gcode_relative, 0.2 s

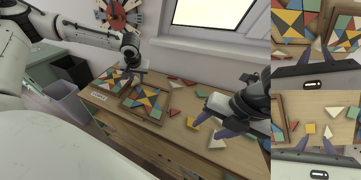R 376 -144 74, 9 -1 -100, -19 -98 0, 63. L 525 219 76, 42 10 -90, -23 97 0, 48. Base. Head 27 46. Camera 142 36 424, 62 31 -72, 45 -89 0

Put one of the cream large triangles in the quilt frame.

T1 G91 G1 X-0.6 Y-38.0 Z-3.0 A0.9 B2.8 C-2.0 S63.0
T2 G91 G1 X-35.8 Y-10.2 Z-2.3 A0.1 B0.1 C-6.9 S43.1
